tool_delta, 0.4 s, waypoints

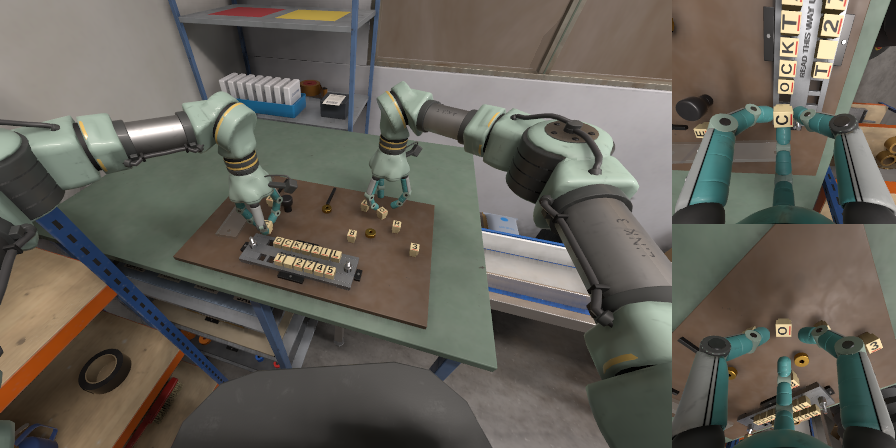R 124 447 531, 0 100 0, 11 0 -99, 38, tips 0 -27 147, 23 14 147, -24 14 147. L -166 433 433, 6 100 -2, 29 -4 -96, 18, tips 0 19 147, 18 -11 146, -9 -6 146. Base. Head -3 45. Camera 1425, 0 71 71, 100 0 0

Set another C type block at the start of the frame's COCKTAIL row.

R500499505500500500499t500500500i500500500m500500500 L497501532500500510485t500497499i497503499m501502499 B500500500
